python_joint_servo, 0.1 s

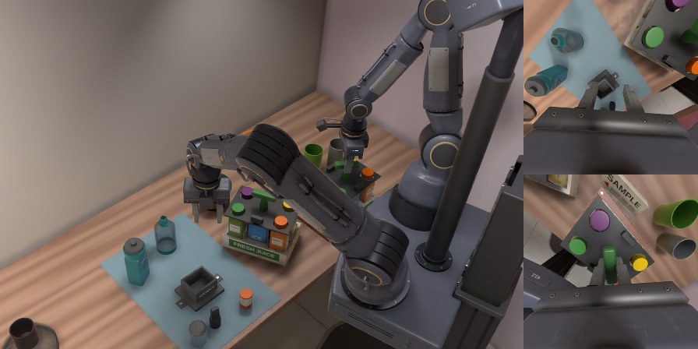R joints -20 19 -17 137 -31 30 -5, 298 -197 944, 0 -1 -100, 59 -81 0, 19. L joints 5 39 12 95 -35 54 -31, 499 196 960, 0 0 -100, -84 -54 0, 46. Torso joints 575. Base. Camera -133 1028 2092, 37 -63 -68, -85 -53 4
right.servo_j([-0.342, 0.338, -0.294, 2.387, -0.544, 0.517, -0.083])
right.gripper.move(0.019)
left.servo_j([0.090, 0.676, 0.206, 1.654, -0.603, 0.938, -0.539])
left.gripper.move(0.046)
torso.move(0.575)
base.move(0.000, 0.000, 0.000)

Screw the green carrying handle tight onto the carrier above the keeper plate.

right.servo_j([-0.434, 0.355, -0.401, 2.394, -0.484, 0.482, 0.286])
right.gripper.move(0.000)
left.servo_j([0.090, 0.675, 0.206, 1.654, -0.602, 0.940, -0.540])
